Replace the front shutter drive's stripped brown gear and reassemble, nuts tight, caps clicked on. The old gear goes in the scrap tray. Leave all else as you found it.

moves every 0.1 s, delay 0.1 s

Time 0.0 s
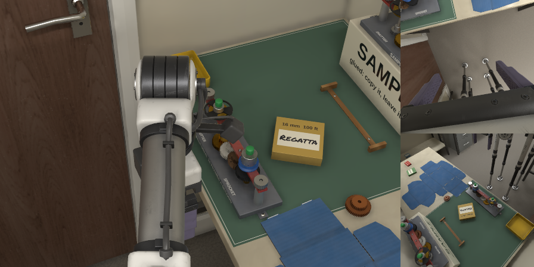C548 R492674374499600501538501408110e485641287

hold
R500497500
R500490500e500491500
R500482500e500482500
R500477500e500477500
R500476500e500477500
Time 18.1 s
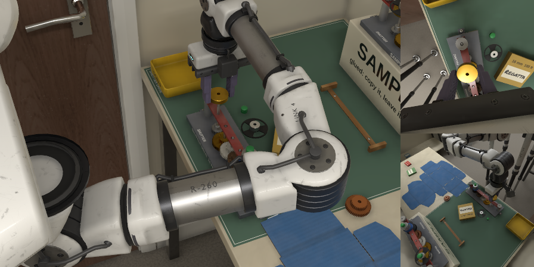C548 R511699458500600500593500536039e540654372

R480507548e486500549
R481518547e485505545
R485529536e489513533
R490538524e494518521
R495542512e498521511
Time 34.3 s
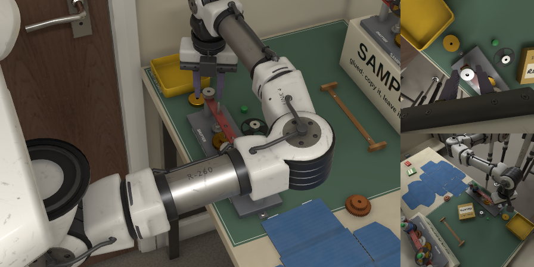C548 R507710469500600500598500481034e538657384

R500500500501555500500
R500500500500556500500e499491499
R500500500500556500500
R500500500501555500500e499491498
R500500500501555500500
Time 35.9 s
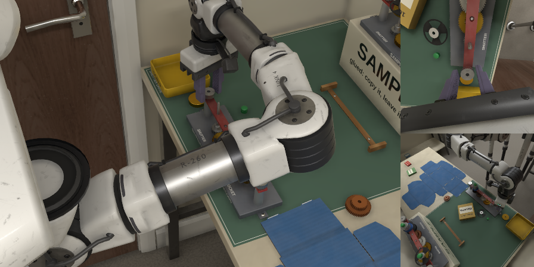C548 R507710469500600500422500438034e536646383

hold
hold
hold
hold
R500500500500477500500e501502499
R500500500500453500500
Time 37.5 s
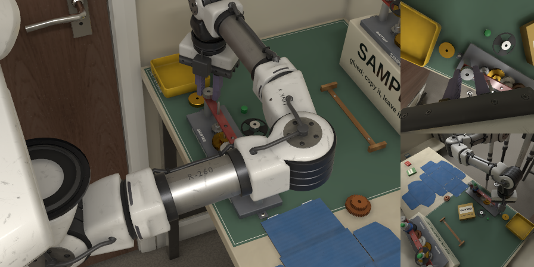C548 R507710469500600501594500466024e538656383

R500500500499445500500e500505502
R500500500499445500500
R500500500499444500500e500505502
R500500500499444500500
R500500500500444500500e500506502
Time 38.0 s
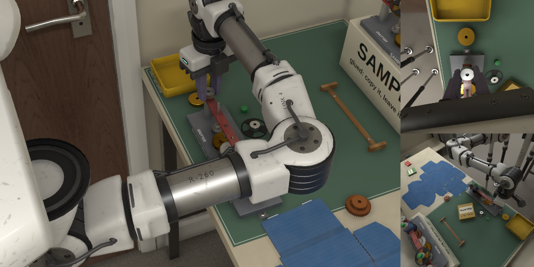C548 R507710469500600500583500556024e538659384

R500500500500444500500
R500500500499445500500e500503501
R500500500499445501500
R500500500499444501500e500504501
R500500500499444500500
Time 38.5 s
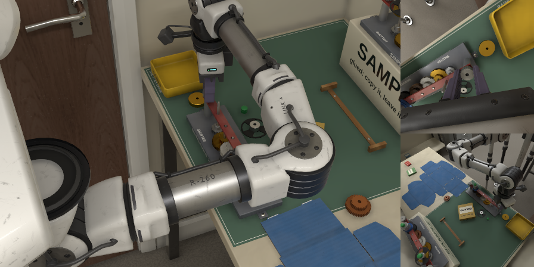C548 R507710469500600500483500599024e538662384

R500500500499444500500e500503501
R500500500499444500500
R500500500499445500500e500501500
R500501500499445500500
R500501500499444500500e500504501
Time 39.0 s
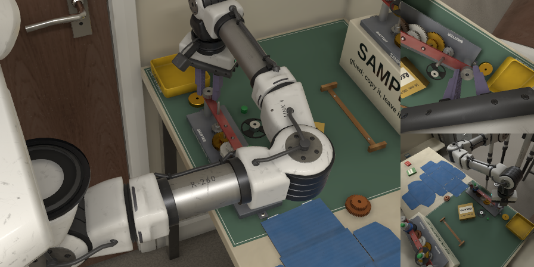C548 R507710469500600500406500535024e538664385

R500501500499448500510
R500501500500468500500
R500501500500488500500
hold
hold
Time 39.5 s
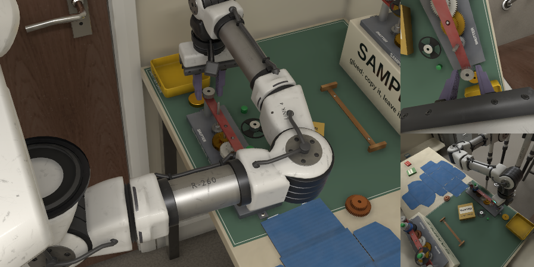C548 R507710469500600500403500475034e538666385

hold
R500499500500504500500
R500499500500524500500e500494499
R500500500500544500500
R501500500501554500500
R500500500501555500500e500495499
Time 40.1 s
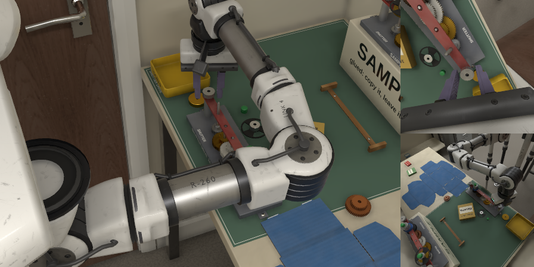C548 R507710469500600500400500509034e538665385

R500500500500555500500
R500500500500556500500
R500500500500556499500e500497500
R500500500500556499500e500493499
R500500500501555500500
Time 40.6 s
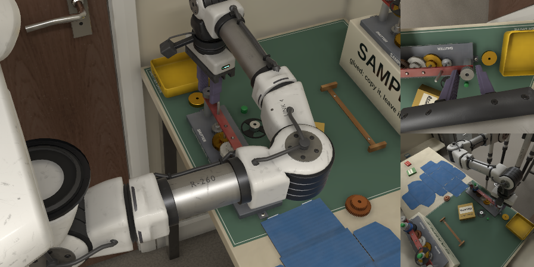C548 R507710469500600500449500586034e538664385

R500500500501555500500e500494498
R500500500500556500500
R500500500500556500500
R500500500500555500500e499494501
R500500500501555499500
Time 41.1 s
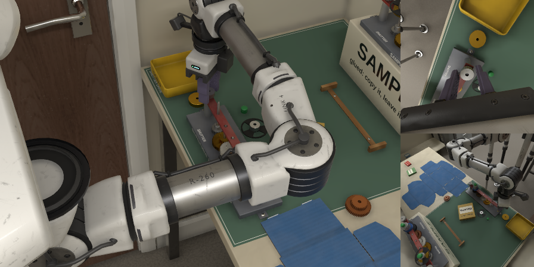C548 R507710469500600500548500587034e538661384

R500500500501556499500e499491500
R500500500501556500500
R500500500500556500500e499494501
R500500500500556500500
R500500500501555500500e499492499
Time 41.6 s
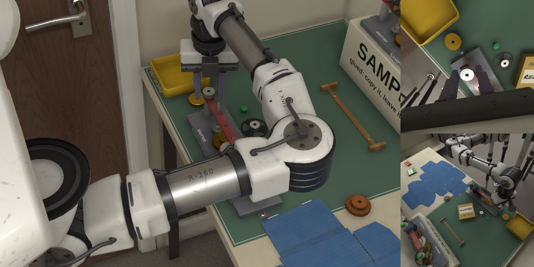C548 R507710469500600500600500491034e538657384

R500500500501555500500
R500500500501556500500e499492499
R500500500501556500500
R500500500500555500500e498489500
R500500500500555500500
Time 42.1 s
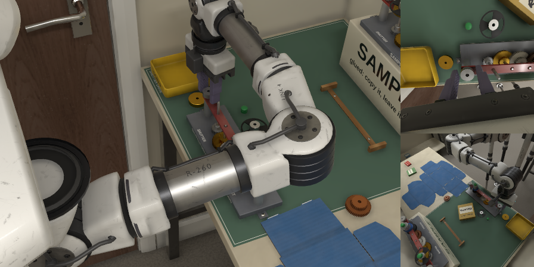C548 R507710469500600500542500409034e538653383

R500499500501556500500
R500500500501556500500e498490499
R500500500500555500500
R500500500500552499500e497489501
R500500500500533500500
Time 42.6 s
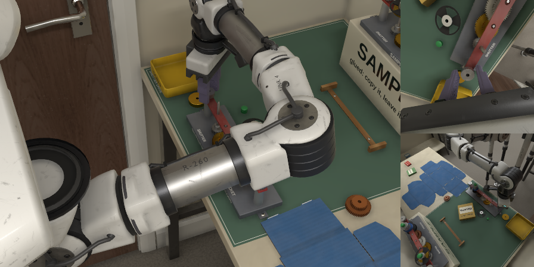C548 R507710469500600500443500418034e537648383

hold
R500500500
R500500500500500500481
hold
R500500500
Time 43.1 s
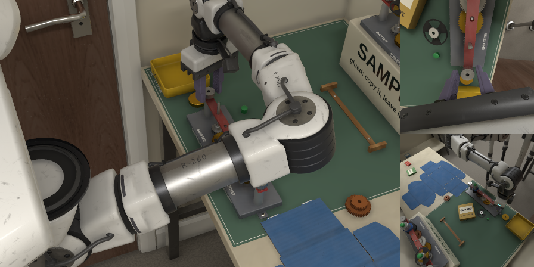C548 R507710469500600500422499438034e536646383

hold
hold
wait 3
R500500500500477500500
R500500500500453500500e502508500
R500500500500445500500
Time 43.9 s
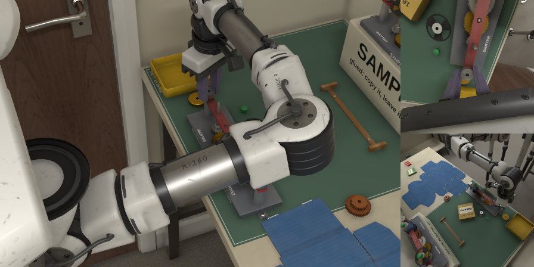C548 R507710469500600500439500421024e536647383

R500500500500445500500e502509500
R500500500500444500500
R500500500499444500500e501508502
R500500500499444500500
R500500500499444500500e501508501
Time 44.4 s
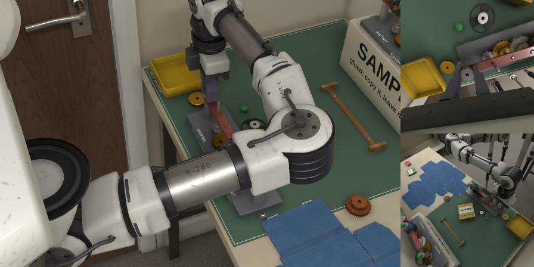C548 R507710469500600500538500407024e537652383

R500500500499445500500
R500500500499445500500e500506503
R500500500499444500500
R500501500499444500500e500506503
R500501500499444500500
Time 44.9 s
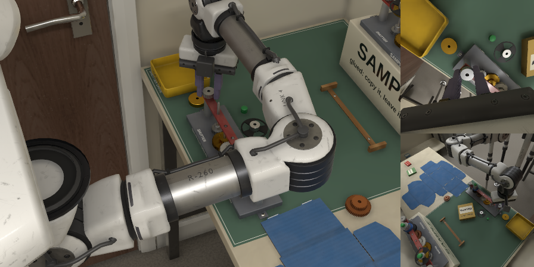C548 R507710469500600501599500486024e538657383

R500501500499444500500e500505502
R500501500499445500500
R500501500499445500500e500506502
R500501500499444500500
R500501500499444500500e500503501
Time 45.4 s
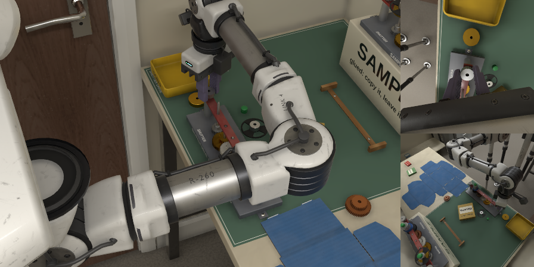C548 R507710469500600500562500579024e538660384

R500501500499444500500
R500501500499444500500e500504501
R500501500499445501500
R500501500499445501500e500504501
R500501500499444500500
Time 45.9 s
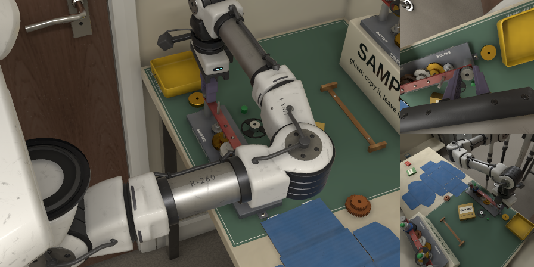C548 R507710469500600500473500596024e538663384

R500501500499444500500e500504501
R500501500499444500500
R500501500499444500500e500501500
R500501500499445500500
R500501500499449500510
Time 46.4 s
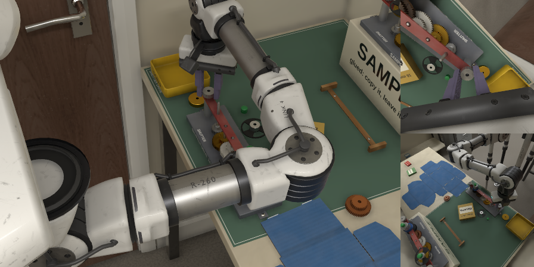C548 R507710469500600500403500524024e539665385

R500501501499467500500
R500501501500488500500
hold
hold
hold
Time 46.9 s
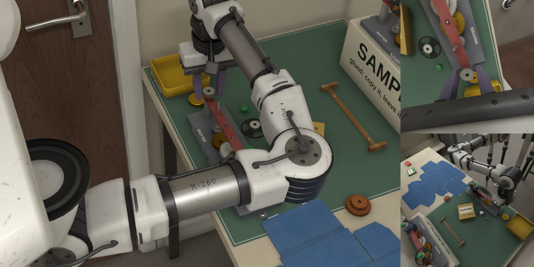C548 R507710469500600500403500475034e538667385

R500500499500504500500e500495499
R500500500500523500500e500494499
R500499500500544500500
R500500500500554500500
R500500500501555499500e500497500
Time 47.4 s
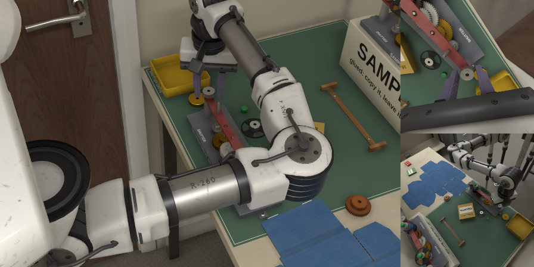C548 R507710469500600500402500519034e538665385

R500500500501555499500e500493499
R500500500500556500500
R500501500500556500500e500498500
R500500500501556500500e500494499
R500500500501556500500
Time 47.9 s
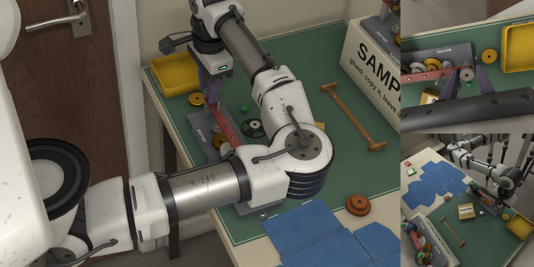C548 R507710469500600500458500591034e538664385

R500500500500555500500e500496499
R500500500500555500500
R500499500500556499500e500495499
R500500500500556499500e500492498
R500500500501555500500
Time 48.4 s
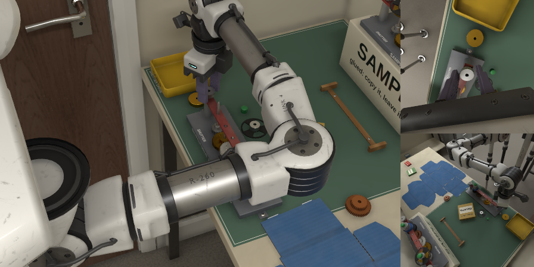C548 R507710469500600500557500582034e538661384

R500500500501555500500e500495498
R500500500500556500500
R500500500500556500500e499493500
R500500500501555500500
R500500500501555500500e499491499
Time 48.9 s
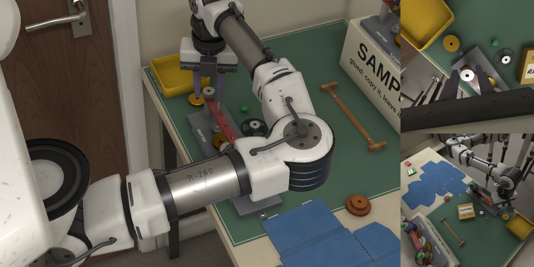C548 R507710469500600500600500491034e538658384

R500500500500556500500
R500500500500556500500
R500500500501556500500e499491498
R500500500501555499500
R500500500500555499500e498489500
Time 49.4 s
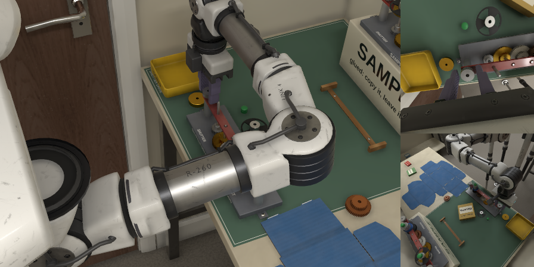C548 R507710469500600500533500405034e538654383

R500500500500556500500
R500500500501556500500e498491500
R500500500501555500500
R500499500501551500500e498489498
R500500500500533500500
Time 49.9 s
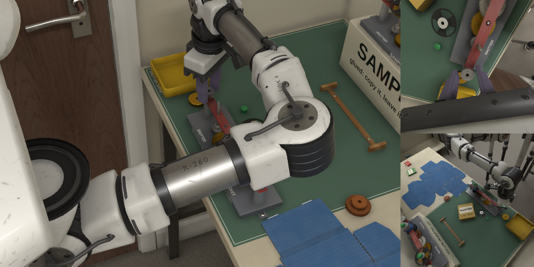C548 R507710469500600500436500424034e537649383

hold
hold
R500500500500500500481
hold
hold
hold
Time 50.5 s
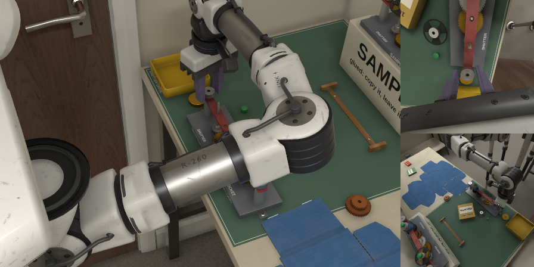C548 R507710469500600500422500438034e536647383

hold
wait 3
R501500500500477500500
R501500500500454500500e502509500
R500500500500447500500
R500500500500446500500e502509500
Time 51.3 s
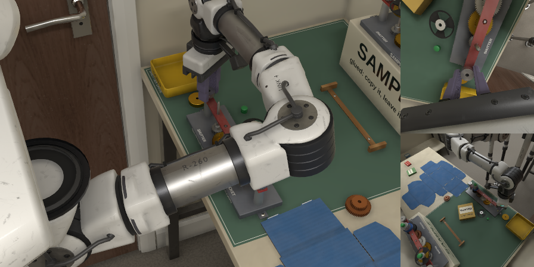C548 R507710469500600500447500415024e537649383

R501500500499446500500
R501500500499446500500e501508502
R501500500499446500500
R501500500499446500500e501507501
R500500500499446500500
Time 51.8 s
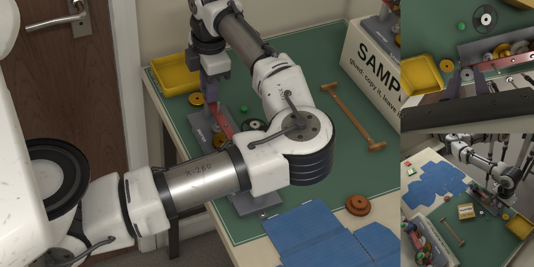C548 R507710469500600501534500406024e538654383

R500500500499445500500e500506503
R500500500499445500500
R500500500499446500500e500505502
R500500501499446500500
R500500501499446500500
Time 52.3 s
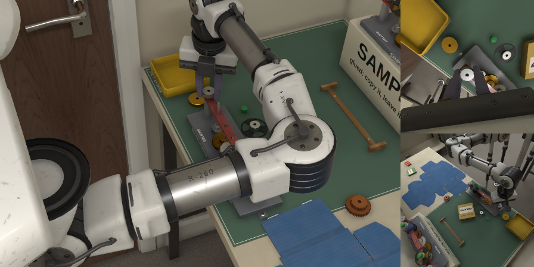C548 R507710469500600501600500490024e538658383

R500500501499446500500e500504502
R500500500500446500500
R500500500500445500500e500504501
R500500501499445500500
R500500501499446500500e500503501
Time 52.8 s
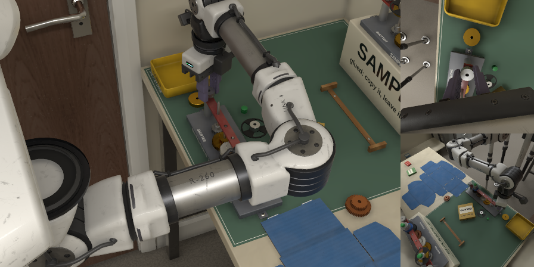C548 R507710469500600500560500580024e538661384

R500500500500446500500
R500500500499446501500e500504501
R500500500499446501500
R500501501500446500500e500504501
R500500500500449500500
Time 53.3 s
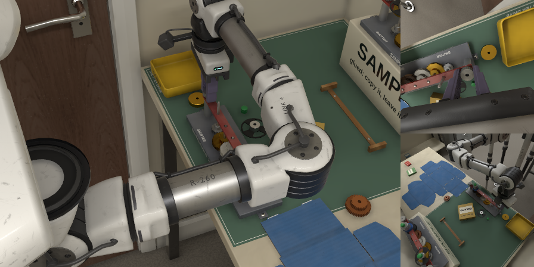C548 R507710469500600500464500593024e538664385

R500498500500468500500
R500496500500489500500
hold
R500499500500500500500
R500500500
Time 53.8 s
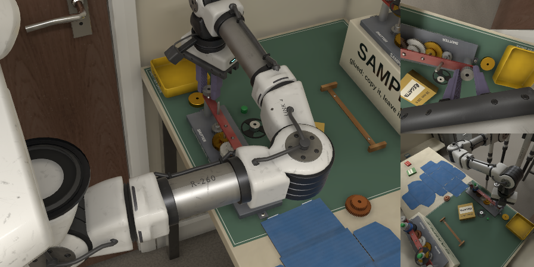C548 R507709469500600500424500565024e538664385

hold
R500499500
R500494500
R501489502500501500500
R506490508500508500500e498492505
R513495516500516500500e496493511
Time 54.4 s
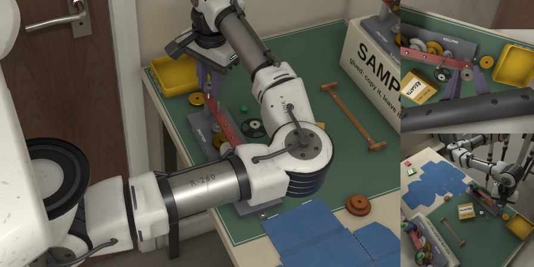C548 R508706469500600500426500567024e538663385

R518508523500519500500e495500515
R521521526500519500500e495508516
R520527525501519499500e495510515
R518528522501519499500
R514527518500519499500
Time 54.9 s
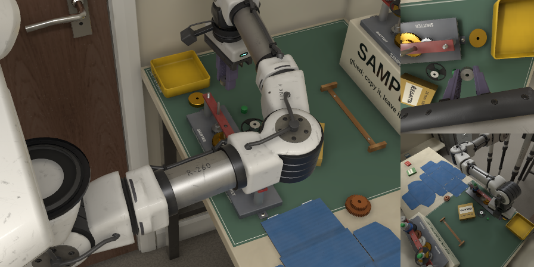C548 R518714482500600500453500588024e536664393

R511525514500519500500
R507522509501519500500
R504518505501518500500
R501514502500511499500
R500510501e499501502
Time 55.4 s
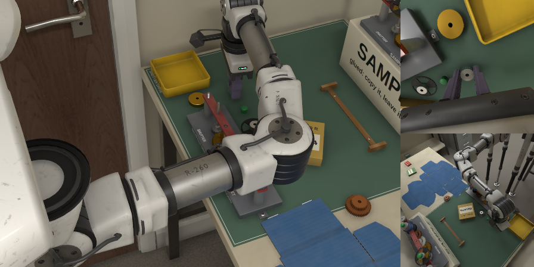C548 R522726487500600500486500599024e534671397

R500505500
hold
hold
R500502500500500501512
hold
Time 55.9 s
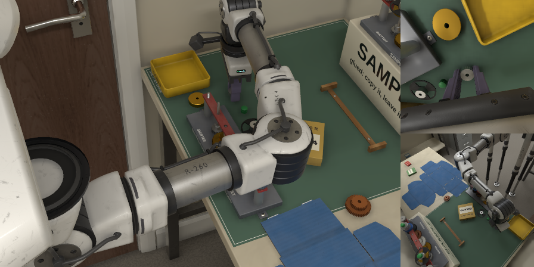C548 R522728487500600500487500599024e534671398

R500502500500500500500
hold
hold
hold
R500501500500504500500
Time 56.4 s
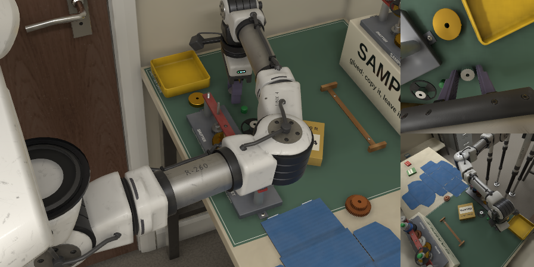C548 R522728487500600500487500599036e534672397

R500501500500523500500
R501500501500540500500e500499500
R501493501500531499500
R501482500500513499495
R500468498500508500500
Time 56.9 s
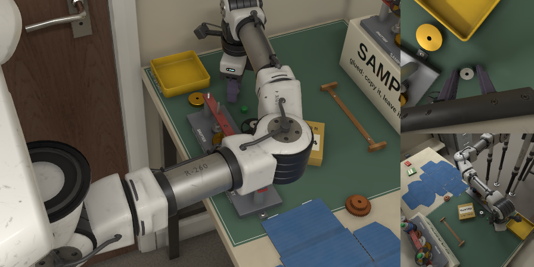C548 R522726488500600500529500596036e534671398

R500459493500512500500
R501461479500514500500
R502467464500515500500e512483468
R503474454500515500500e514486458
R502479451500515500500e512489456
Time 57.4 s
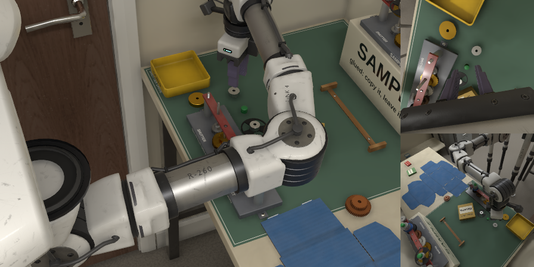C548 R523708479500600500548499588031e537663390

R502484449499515501500e509484452
R503485448499515501500e505477450
R503486448500515500500e502481449
R502489448500515500500e500490449
R502492449499515501500e498496450
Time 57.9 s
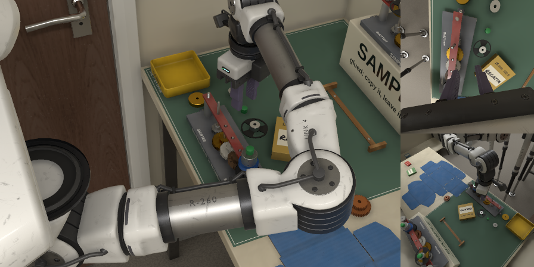C548 R524698449501600501573499569031e541654363

R502495451499515501500e496500452
R502499457499514501500e494500457
R501504464500515500500
R501510475500515500500
R501514485500514500500
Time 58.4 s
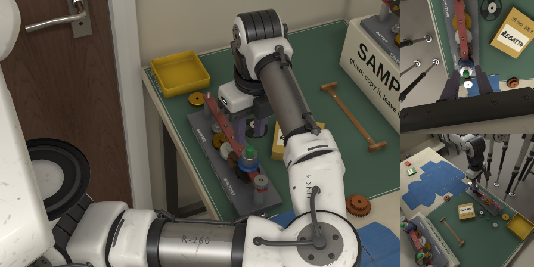C548 R525696427500600500588499548031e538653339

R500514493499508501500
R500511497
R500506500500500500500
hold
hold
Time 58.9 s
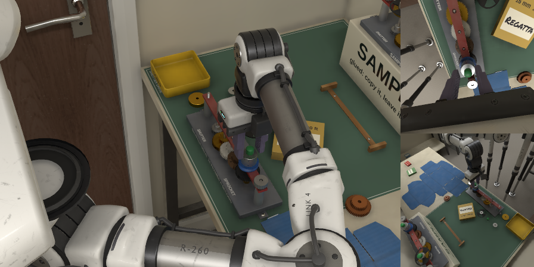C548 R525702423500600500593500536031e537656334

R500500500500500500469
hold
hold
hold
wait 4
R499495500
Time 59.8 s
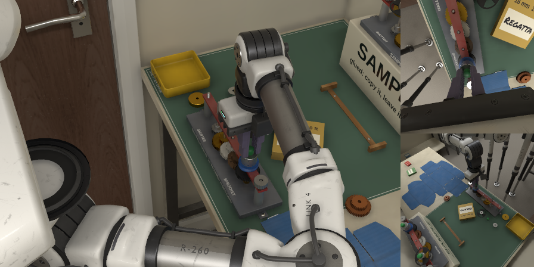C548 R525702423500600500593500536014e537656334

R500490500
R500481500
R503480499e498488500
R514491498e498493497
R525504496
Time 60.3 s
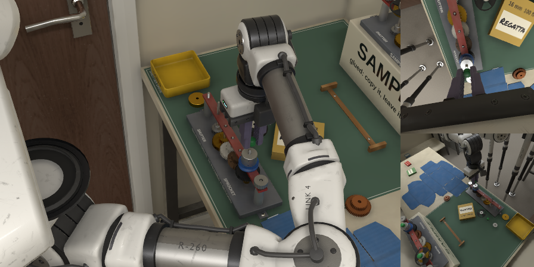C548 R526696423500600500593500536014e537653334

R530519494
R531529494
R531535494
R529537494e499518493
R524537495e499515494
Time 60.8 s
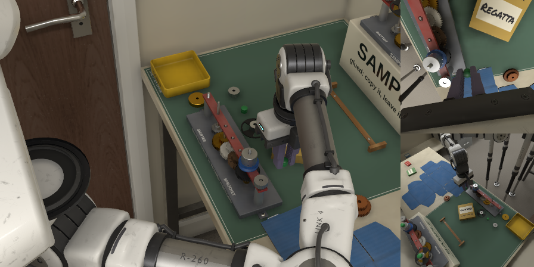C548 R543709420500600500593500536014e537660330

R517534497
R509530498
R502526499
R500519500
R499512501
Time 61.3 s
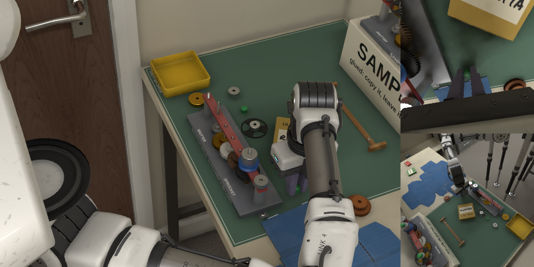C548 R549726419500600500593500536014e536669329

R500506500
hold
hold
R500501500499500500512
hold
R500501500500500500500
